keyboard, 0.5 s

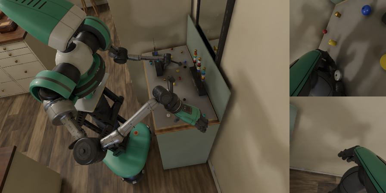R 91 707 391, 0 100 0, 97 0 -23, 96, tips 15 -12 123, 21 106 124, 4 106 125, -13 107 122, -28 104 102. L 18 1056 1119, -31 94 14, -30 4 -95, 19, tips 16 -23 106, 17 -70 108, 6 -44 75, -10 -40 66, -22 -39 59. Base. Camera 1865, -11 78 61, 99 14 0

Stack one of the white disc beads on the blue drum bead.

L> f1 x8 thumb 1 -1 0 index 1 5 0
